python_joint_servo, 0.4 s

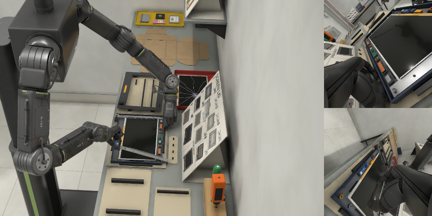R joints -6 39 -57 114 7 -30 -32, 284 -46 76, 50 0 -86, 3 100 2, 23, tips 13 15 105, 13 62 105, 5 38 53, -8 36 47, -18 36 42. L joints 41 25 -74 41 111 -51 -102, 476 172 1, 0 0 -100, 0 100 0, 9, tips 15 -24 91, 15 -55 91, 6 -37 63, -8 -34 55, -18 -33 50. Torso joints 925. Base. Camera 497 -1325 1340, -2 77 -64, 100 5 2
right.servo_j([-0.104, 0.674, -0.997, 1.983, 0.115, -0.529, -0.565])
right.gripper.move(0.023)
right.move_thumb(0.013, 0.015, 0.105)
right.move_index(0.013, 0.062, 0.105)
right.move_middle(0.005, 0.038, 0.053)
right.move_ring(-0.008, 0.036, 0.047)
right.move_little(-0.018, 0.036, 0.042)
left.servo_j([0.710, 0.438, -1.293, 0.715, 1.946, -0.881, -1.785])
left.gripper.move(0.009)
left.move_thumb(0.015, -0.024, 0.091)
left.move_index(0.015, -0.055, 0.091)
left.move_middle(0.006, -0.037, 0.063)
left.move_ring(-0.008, -0.034, 0.055)
left.move_little(-0.018, -0.033, 0.050)
torso.move(0.925)
base.move(0.000, 0.000, 0.000)

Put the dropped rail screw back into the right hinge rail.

right.gripper.move(0.007)
right.move_thumb(0.014, 0.038, 0.098)
right.move_index(0.016, 0.040, 0.098)
right.move_ring(-0.008, 0.035, 0.047)
left.servo_j([0.709, 0.441, -1.284, 0.699, 1.951, -0.893, -1.806])
left.move_thumb(0.014, -0.025, 0.091)
left.move_index(0.014, -0.054, 0.092)
left.move_little(-0.018, -0.033, 0.049)
